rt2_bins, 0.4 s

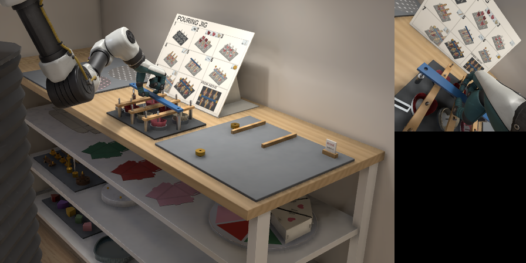R 438 -423 874, -4 -6 -100, 71 -70 1, 7, tips 19 31 107, 20 61 109, 7 45 63, -10 43 56, -22 42 51. Base. Camera -1212 -771 1447, 92 11 -38, 13 -99 1

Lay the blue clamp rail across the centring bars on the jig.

0 127 128 120 128 128 128 255 128 128 128 128 128 128 128 128 128 128 128 128 128 128 128 128 128 128
